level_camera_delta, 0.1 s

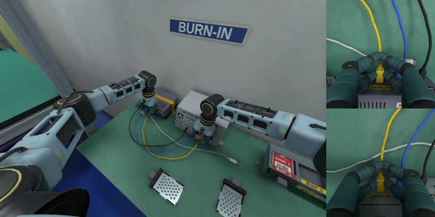R 177 523 331, -1 100 -2, -83 0 56, 0, tips 19 -2 130, 19 7 132, -19 12 131, -19 -12 131. L -76 523 507, -2 100 -2, -84 0 55, 0, tips 19 2 131, 19 -7 132, -19 -13 130, -19 11 130. Base. Camera 576, 0 69 72, 100 0 0

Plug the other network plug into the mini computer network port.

R499501500500500500500t500498498i500491493m500489494r500512494 L499500500501500499501t500501496i500508492m500512495r500490494 B501500499
